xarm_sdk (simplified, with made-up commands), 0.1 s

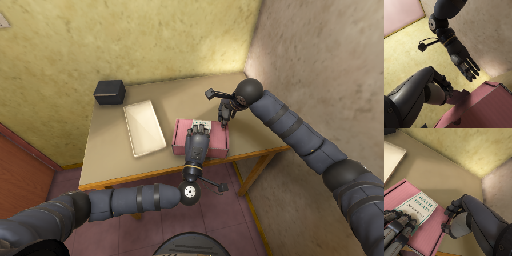R 563 -87 921, -18 9 -98, 98 8 -18, 21, tips 15 29 124, 21 65 125, 4 65 125, -13 65 122, -28 68 109. L 505 -13 925, 91 -4 -42, -41 14 -90, 0, tips 15 -42 124, 21 -53 125, 4 -53 124, -13 -51 121, -27 -51 110. Base. Head 3 52. Camera 125 5 1443, 61 4 -79, 6 -100 0
right.set_servo_cartesian([562.6, -86.7, 920.8, -169.8, -5.9, 93.6])
right.set_gripper_position(186)
right.move_thumb(15.0, 28.9, 124.1)
right.move_index(20.9, 65.2, 125.3)
right.move_middle(4.4, 64.7, 125.1)
right.move_ring(-12.7, 65.1, 121.8)
right.move_little(-27.7, 67.6, 109.0)
left.set_servo_cartesian([505.2, -13.3, 924.8, -115.1, 6.5, -95.3])
left.set_gripper_position(0)
left.move_thumb(15.0, -42.2, 123.6)
left.move_index(20.6, -53.0, 125.2)
left.move_middle(4.3, -53.0, 124.5)
left.move_ring(-12.8, -50.8, 121.2)
left.move_little(-27.5, -51.1, 109.5)
base.move(0.0, 0.0, 0.0)
head.move(3.5, 52.5)

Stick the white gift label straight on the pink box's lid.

right.set_servo_cartesian([562.6, -86.6, 920.9, -169.8, -5.9, 93.6])
right.set_gripper_position(188)
right.move_thumb(15.0, 28.6, 124.2)
right.move_index(21.1, 64.7, 124.7)
right.move_middle(4.4, 64.6, 125.2)
right.move_ring(-12.7, 65.7, 121.8)
right.move_little(-27.7, 68.3, 109.4)
left.set_servo_cartesian([499.6, -13.2, 911.3, -115.1, 6.5, -95.3])
left.move_thumb(16.9, -48.2, 121.6)
left.move_index(20.1, -47.1, 122.5)
left.move_middle(4.5, -50.9, 123.6)
left.move_ring(-12.5, -51.2, 121.2)
left.move_little(-27.5, -51.8, 109.5)
